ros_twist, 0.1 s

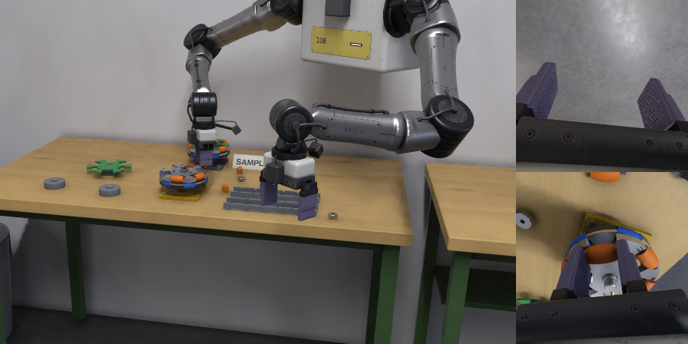R 288 -341 103, 0 0 -100, 36 93 0, 33. L 563 289 210, 0 0 -100, 0 100 0, 94. Base. Camera 1379 1083 645, -65 -70 -31, -74 67 2

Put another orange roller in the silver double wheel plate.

right_twist: {linear: {x: 0.002, y: 0.001, z: -0.050}, angular: {x: 0.00, y: 0.00, z: -0.09}}
right_gripper: {position: 0.022}
left_twist: {linear: {x: 0.000, y: 0.000, z: 0.000}, angular: {x: 0.00, y: 0.00, z: 0.00}}
left_gripper: {position: 0.094}
cmd_vel: {linear: {x: 0.000, y: 0.000}, angular: {z: 0.00}}
